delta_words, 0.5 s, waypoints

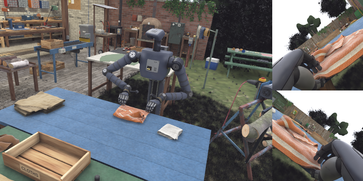R -42 811 1628, -11 74 -66, -12 -67 -73, 21, tips 15 27 125, 20 64 125, 4 62 125, -12 62 122, -28 63 109. L 171 811 1538, -40 74 -54, 44 67 60, 20, tips 15 -27 125, 21 -62 125, 4 -62 125, -12 -63 122, -28 -72 110. Base. Camera 1621, 3 38 93, 100 -9 0

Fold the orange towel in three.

R right 1 up 4 away 3 close 19t500511500i501491500m500489500r500489500l501490500 L right 1 up 4 away 3 close 18t500490500i500509500m500510500r500510500l500510500 B500500500
